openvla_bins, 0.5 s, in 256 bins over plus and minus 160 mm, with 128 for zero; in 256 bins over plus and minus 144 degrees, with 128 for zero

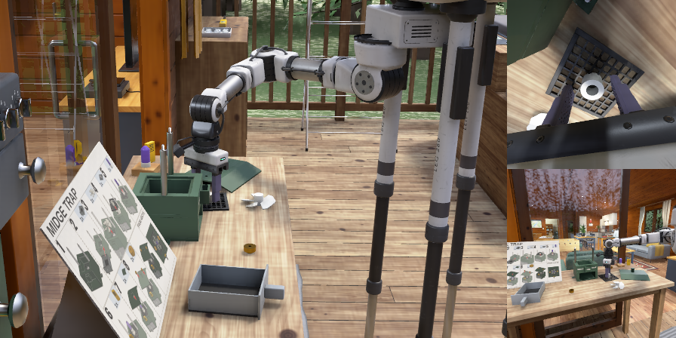R -120 63 1825, -1 94 34, -77 -22 59, 55. Base. Camera 1504, 1 -94 -34

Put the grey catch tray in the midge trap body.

165 117 61 126 135 132 104 128 128 128
